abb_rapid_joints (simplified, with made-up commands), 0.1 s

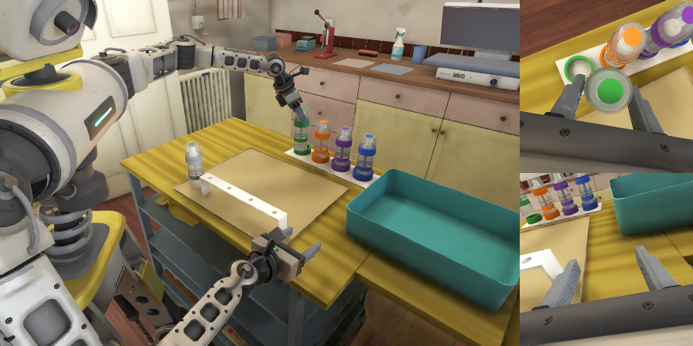R joints 19 22 -61 93 -41 -14 -110, 463 58 61, 71 68 -19, 69 -72 0, 72. L joints 90 71 -101 68 -88 51 5, 542 546 173, 47 6 -88, 13 -99 1, 54. Torso joints 460. Base. Camera 337 -503 603, 4 85 -53, 100 -6 -2
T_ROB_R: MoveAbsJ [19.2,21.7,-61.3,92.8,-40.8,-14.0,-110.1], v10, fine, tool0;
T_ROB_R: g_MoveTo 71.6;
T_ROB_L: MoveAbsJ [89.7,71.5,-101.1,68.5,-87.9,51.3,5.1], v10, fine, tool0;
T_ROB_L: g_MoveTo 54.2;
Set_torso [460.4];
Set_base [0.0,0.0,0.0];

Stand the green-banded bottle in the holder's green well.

T_ROB_L: MoveAbsJ [87.5,66.7,-99.6,55.4,-84.1,51.3,0.4], v600, fine, tool0;
T_ROB_L: g_MoveTo 43.2;
Set_base [0.0,-0.1,0.0];
